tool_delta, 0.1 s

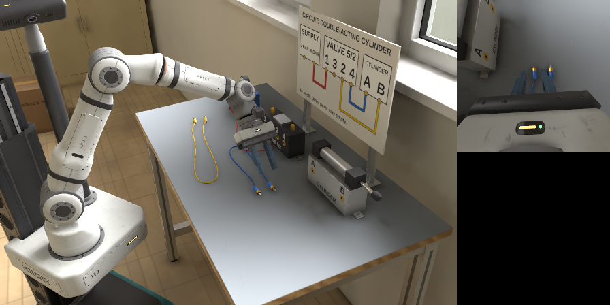R 67 702 1005, 30 77 -57, -89 0 -46, 30. Base. Camera 765, -3 54 84, 100 6 0

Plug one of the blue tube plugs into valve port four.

R491500519 B500500500
